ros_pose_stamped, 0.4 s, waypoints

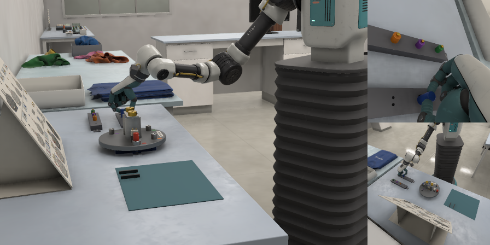R 487 -533 23, 0 0 -100, 49 -87 0, 3, tips 18 33 106, 18 59 108, 7 45 63, -10 41 57, -22 41 52. Base. Camera 1465 806 407, -67 -70 -25, -72 69 -2
pose: {position: {x: 0.4874, y: -0.5329, z: 0.0225}, orientation: {x: -0.967, y: -0.255, z: 0.000, w: 0.002}}
gripper: {position: 0.0033}
thumb: {thumb_x: 0.0178, thumb_y: 0.0334, thumb_z: 0.1061}
index: {index_x: 0.0182, index_y: 0.0588, index_z: 0.1081}
middle: {middle_x: 0.0066, middle_y: 0.0446, middle_z: 0.0631}
ring: {ring_x: -0.0100, ring_y: 0.0406, ring_z: 0.0572}
little: {little_x: -0.0216, little_y: 0.0412, little_z: 0.0520}
base: {forward: 0.0000, left: 0.0000, turn_left: 0.000}

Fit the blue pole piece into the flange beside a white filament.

pose: {position: {x: 0.4925, y: -0.5244, z: 0.0487}, orientation: {x: -0.959, y: -0.284, z: 0.000, w: 0.002}}
gripper: {position: 0.0000}
thumb: {thumb_x: 0.0180, thumb_y: 0.0402, thumb_z: 0.1033}
index: {index_x: 0.0196, index_y: 0.0521, index_z: 0.1043}
middle: {middle_x: 0.0066, middle_y: 0.0447, middle_z: 0.0627}
ring: {ring_x: -0.0104, ring_y: 0.0409, ring_z: 0.0570}
little: {little_x: -0.0213, little_y: 0.0413, little_z: 0.0516}
base: {forward: 0.0001, left: 0.0000, turn_left: 0.000}
